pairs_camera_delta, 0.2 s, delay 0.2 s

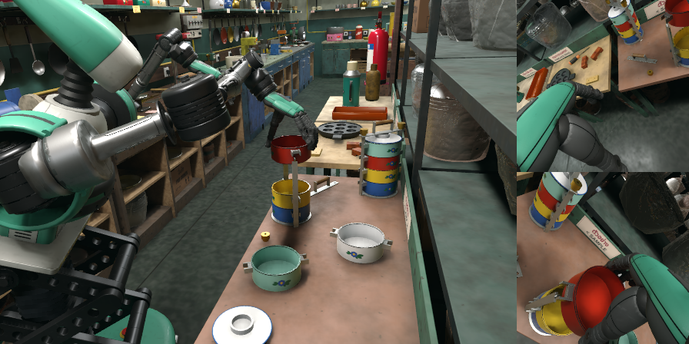R 84 -73 946, 3 96 27, 97 4 -23, 96, tips 15 -12 123, 21 106 124, 4 103 126, -12 99 122, -28 97 106. L -144 -218 1159, 6 92 38, -99 10 -9, 96, tips 15 12 123, 23 -106 124, 6 -106 125, -10 -40 66, -22 -39 60. Base. Camera 507, -6 -92 -38

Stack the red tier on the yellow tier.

R: position x=-3 y=+9 z=+4 rotation rx=-0.3 ry=-0.5 rz=+0.6 grip=-9 thumb thumb_x=+0 thumb_y=+38 thumb_z=+4 index index_x=-1 index_y=-21 index_z=+4 middle middle_x=+0 middle_y=-14 middle_z=+1 ring ring_x=+1 ring_y=-4 ring_z=+1 little little_x=-1 little_y=+3 little_z=-1 | L: position x=+0 y=+0 z=+0 thumb thumb_x=+0 thumb_y=+0 thumb_z=+0 index index_x=+0 index_y=+0 index_z=+0 middle middle_x=+0 middle_y=+0 middle_z=+0 ring ring_x=+0 ring_y=+0 ring_z=+0 little little_x=+0 little_y=+0 little_z=+0 | base forward=+0 left=+0 turn_left=+0.0
